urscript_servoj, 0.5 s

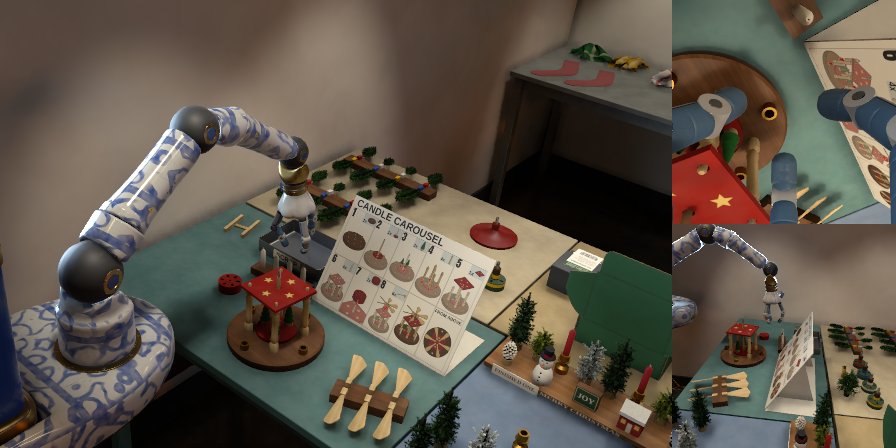R joints -10 52 -10 71 4 53 60, 661 20 933, 9 -8 -99, 52 -85 11, 49, tips 0 -34 147, 27 16 147, -27 16 147. Torso joints 580. Base. Camera -565 -992 1937, 69 51 -51, 63 -77 9
servoj([-0.1672, 0.9010, -0.1766, 1.2352, 0.0708, 0.9244, 1.0394])
rq_move(168)
set_thumb([0.000, -0.034, 0.147])
set_index([0.027, 0.016, 0.147])
set_middle([-0.027, 0.016, 0.147])
set_torso([0.580])
set_base([0.000, 0.000, 0.0000])

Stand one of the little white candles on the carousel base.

servoj([-0.1727, 1.0641, -0.1403, 1.0466, 0.0044, 0.9141, 0.8795])
rq_move(173)
set_thumb([0.000, -0.031, 0.146])
set_index([0.026, 0.015, 0.146])
set_middle([-0.027, 0.015, 0.147])
set_base([0.000, 0.000, -0.0001])
